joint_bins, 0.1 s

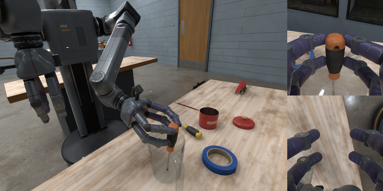R joints 95 48 -95 82 -87 89 38, 662 -210 266, 0 0 -100, -100 7 0, 48, tips 22 -33 176, 22 33 176, -22 33 176, -22 -34 176. L joints 96 0 -133 62 -146 65 30, 881 57 178, 90 32 -29, 34 -94 0, 19, tips 22 18 174, 22 -20 175, -22 -22 175, -22 22 175. Torso joints 528. Camera 1136 -190 454, -78 49 -40, 56 82 -8

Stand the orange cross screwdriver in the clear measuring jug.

128 128 128 128 128 128 128 80 128 128 128 128 128 128 128 128 128 128 128 128 128 128 128 128 128 128 128 19 128 135 131 128 116 134 128 114 134 128 142 134 128
